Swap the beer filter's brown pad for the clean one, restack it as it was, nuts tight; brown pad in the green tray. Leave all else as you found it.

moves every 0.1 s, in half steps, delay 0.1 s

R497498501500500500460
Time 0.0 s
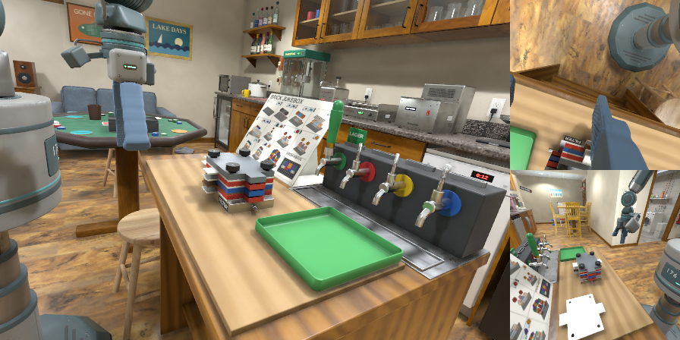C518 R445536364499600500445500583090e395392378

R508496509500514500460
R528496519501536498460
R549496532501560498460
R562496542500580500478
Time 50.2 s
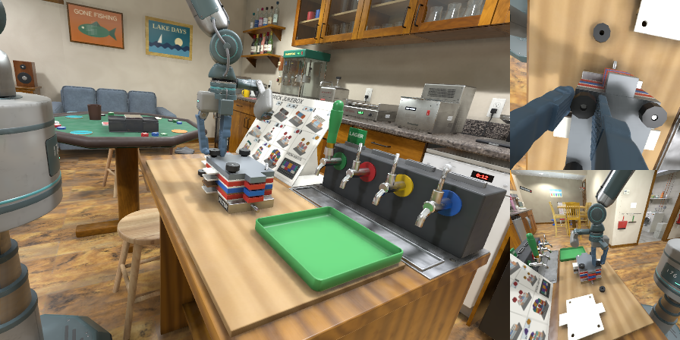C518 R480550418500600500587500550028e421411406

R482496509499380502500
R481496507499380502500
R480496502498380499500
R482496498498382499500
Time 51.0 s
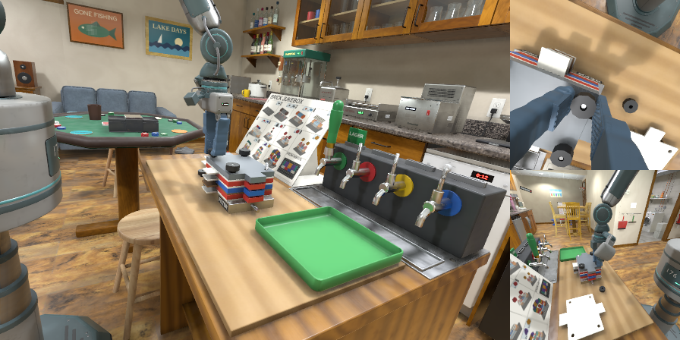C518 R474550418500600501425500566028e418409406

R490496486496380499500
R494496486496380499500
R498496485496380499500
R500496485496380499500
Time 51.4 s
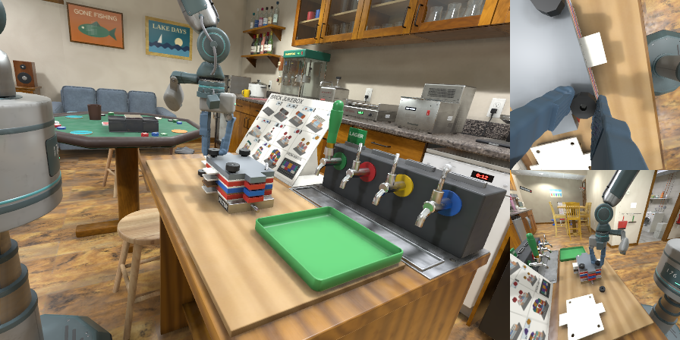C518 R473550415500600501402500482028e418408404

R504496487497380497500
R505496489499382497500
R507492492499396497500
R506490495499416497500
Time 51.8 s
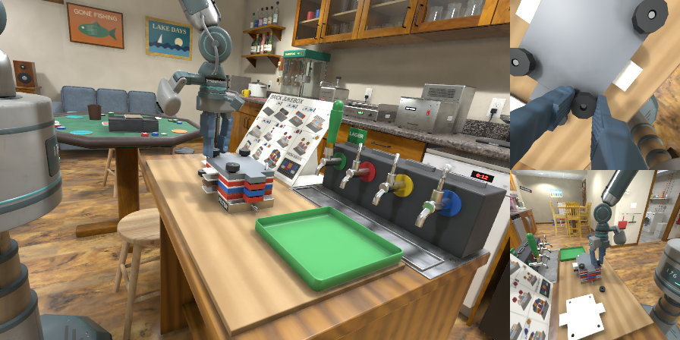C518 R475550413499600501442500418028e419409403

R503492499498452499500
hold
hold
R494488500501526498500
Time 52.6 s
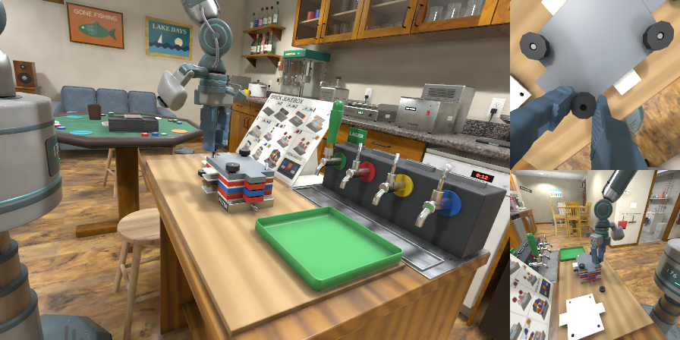C518 R473546414500600499445500417028e415406403

R413490557502612501500
R409504564500612500500
R416512560502612501500
R437534548504612501500
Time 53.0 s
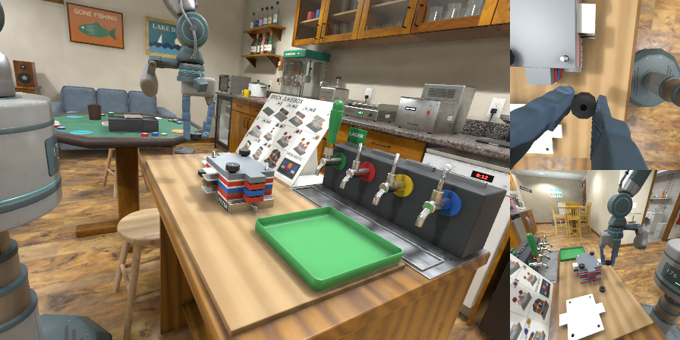C518 R457543425501600499401501484028e406399409

R462558534504612501500
R487582523502612501500
R502592513502610501500
R506590508503594499500
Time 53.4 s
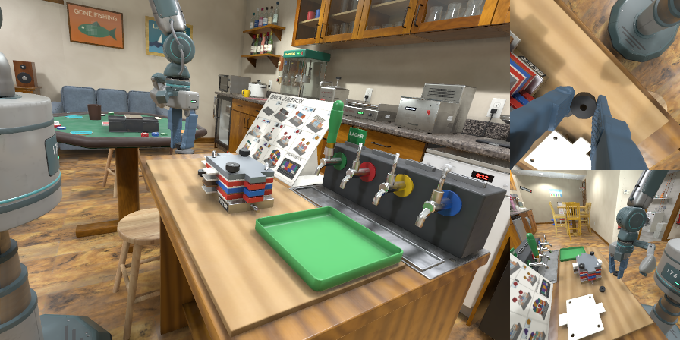C518 R448555433500600499422500562028e410404417

R507578504501574498500
R502554501501542498500
R500528500
R498510499
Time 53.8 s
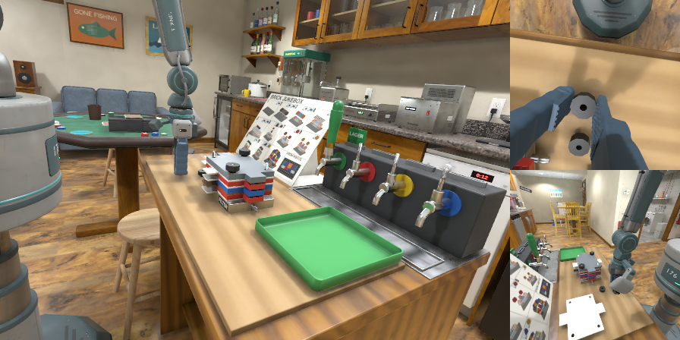C518 R450573434500600500466500594028e422418422

R498504499500500500513
hold
hold
hold
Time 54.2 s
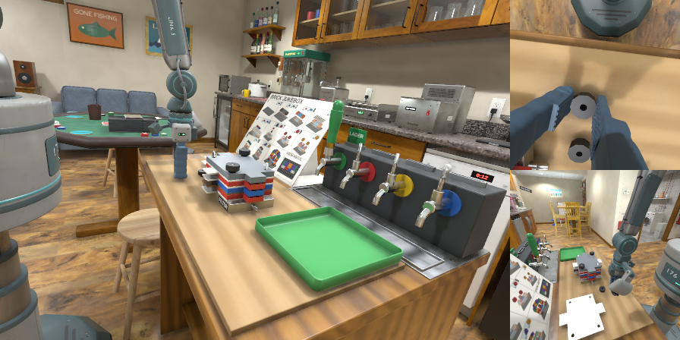C518 R450574434500600500466500594034e422419422

hold
hold
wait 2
R497494503
R496488507
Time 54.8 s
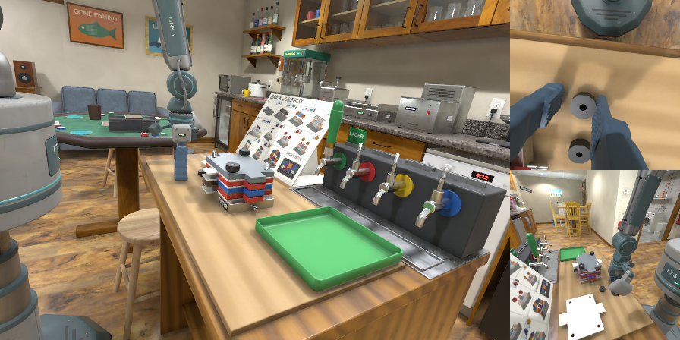C518 R450574434500600500466500594042e422419422

R496474507501502498500
R499458504501512498500
R504430501500544500500
R511408499500576500500
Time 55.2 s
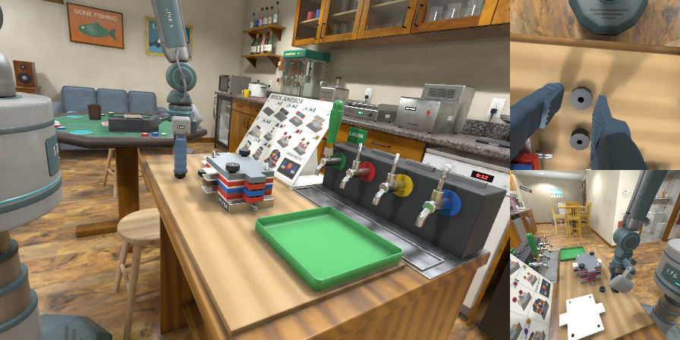C518 R450565435500600500480500598042e417412421

R515396498500596500500
R520400496500604500500
R540420492502608501500
R560444487502608501500
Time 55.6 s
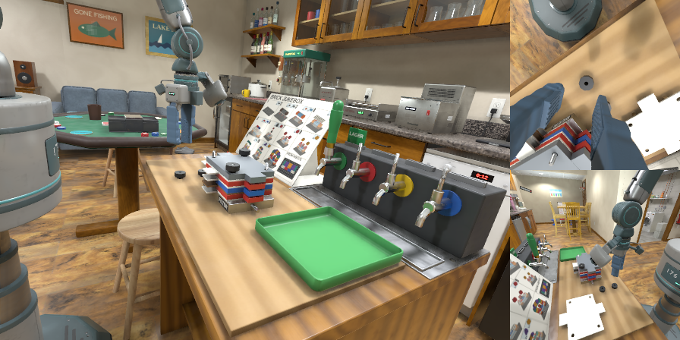C518 R454546434501600500544500590042e408402416

R585472482500608500500
R603492479500608500500
R608502477500608500500
R606502474500606500500
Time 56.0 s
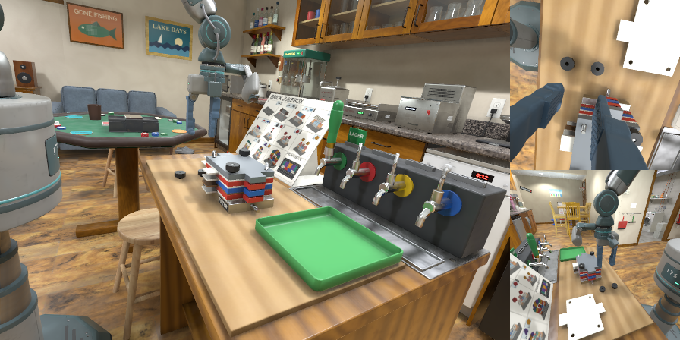C518 R473541431500600500595500530042e412404412

R602502475499606497500
R595502477499604497500
R572502483499584497500
R548500488501558498500
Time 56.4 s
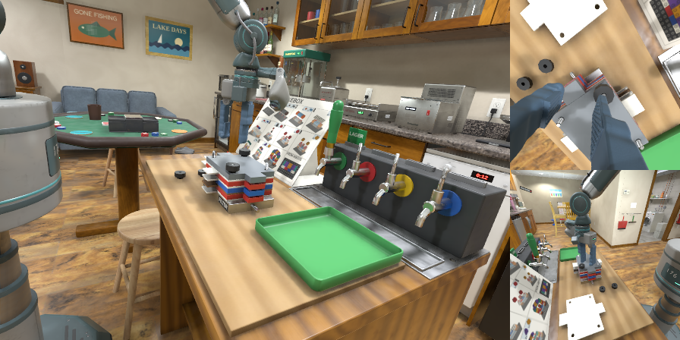C518 R497543425499600500587501450042e425417409

R523498494501530498500
hold
hold
hold
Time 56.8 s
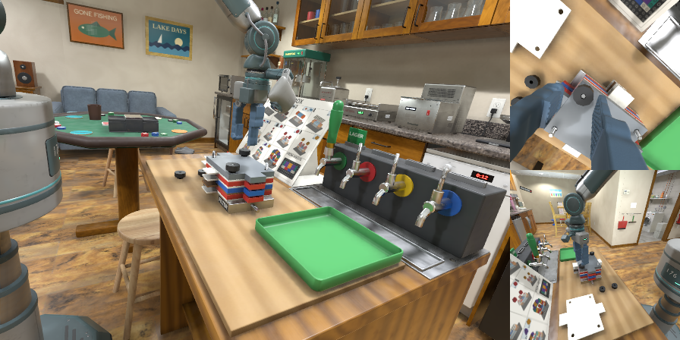C518 R500543424500600500579500439042e427419408

R498510499
R498524499
R498530499
R496528501
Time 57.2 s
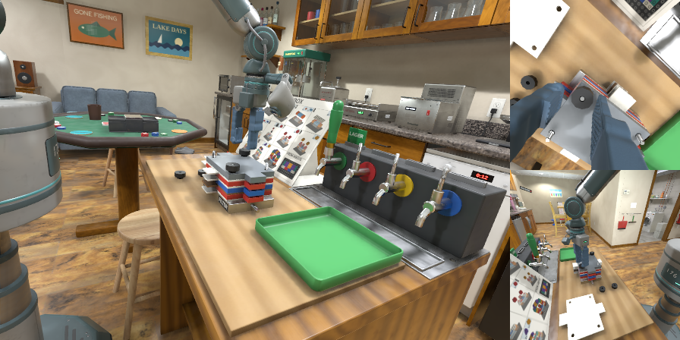C518 R500547424500600500579500439042e429421409

R493518502499500497500
R492508506
R492500504
hold
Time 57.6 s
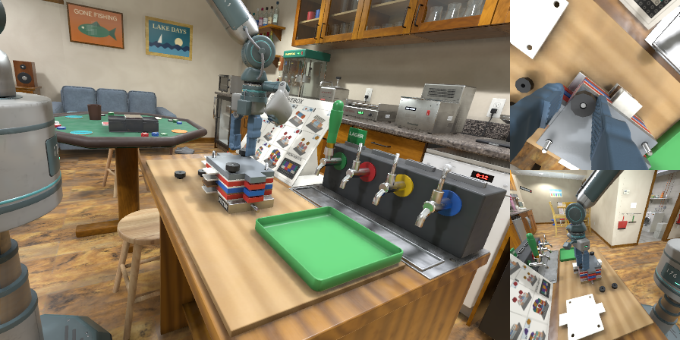C518 R499550425501600499579499439042e429422409

hold
R496498501500500500460
hold
hold
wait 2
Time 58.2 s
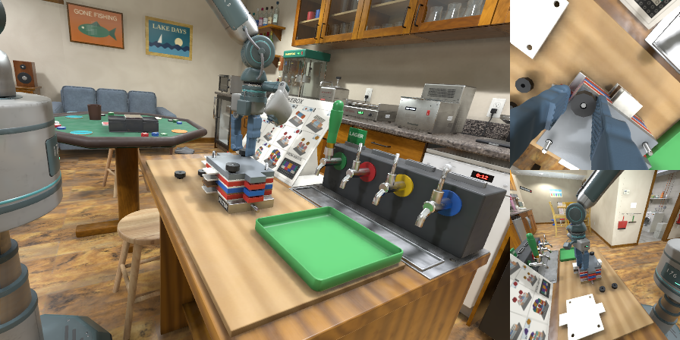C518 R499550425501600499579499439029e429422409

hold
hold
hold
R500498506499452502500
R502498513499404502500
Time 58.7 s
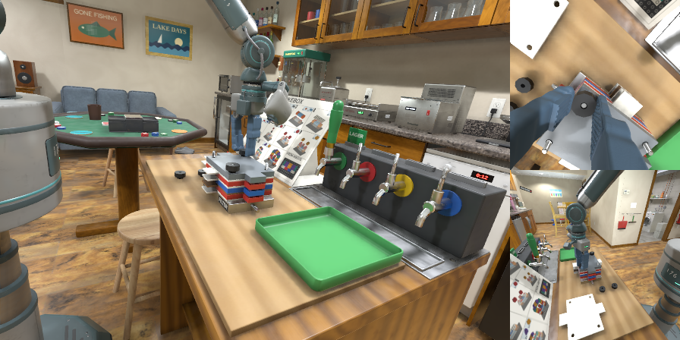C518 R499550425501600499581499442028e429422410

R500498515499382502500
R497498516500380500500
R493498517499380502500
R491498516499380502500
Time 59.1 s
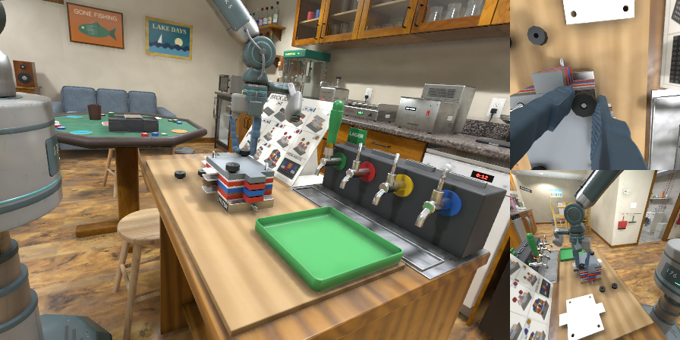C518 R500550428501600500597499524028e429423411

R487498515499380502500
R484498512497380501500
R482498509497380501500
R479498506497380501500
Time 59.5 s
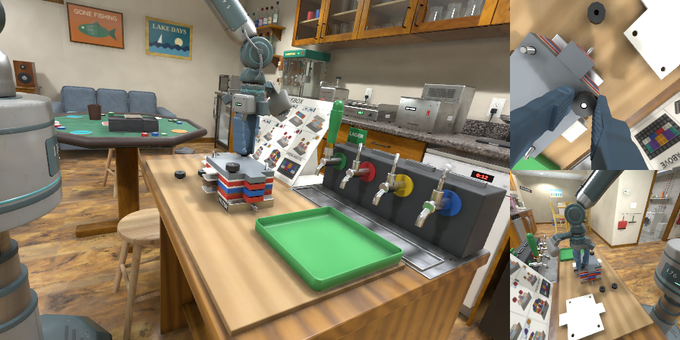C518 R498550430501600500541500591028e428422412

R480498502497380501500
R480498498497380501500
R481498494497382501500
R481498492496382501500
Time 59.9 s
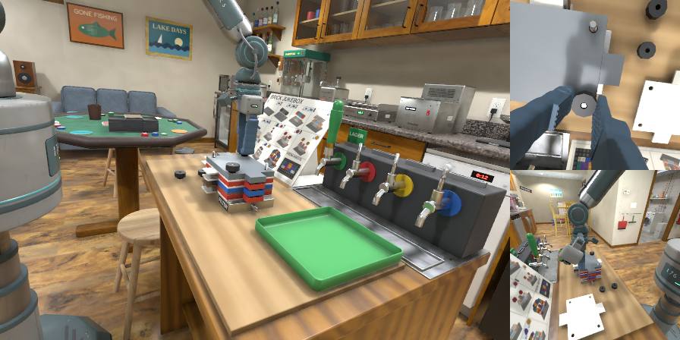C518 R495550430501600501454499589028e427420412

R485498489496380499500
R487498488496380499500
R492498485496380499500
R495498484496380499500
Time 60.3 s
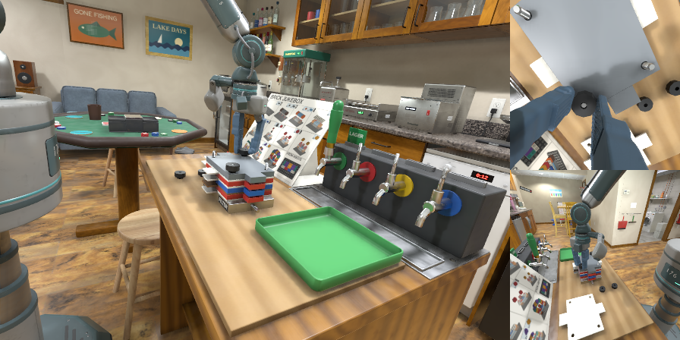C518 R493550428500600501402500520028e426419411

R498498485497380497500
R500498485497380497500
R504498487497380497500
R507498490497380497500
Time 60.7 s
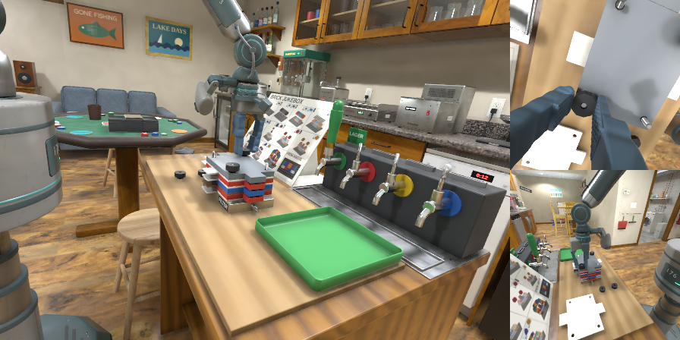C518 R494550425499600501431500428028e427419409

R509498492499382497500
R510498495499392497513
R505498497499434497500
R500498500499476497500
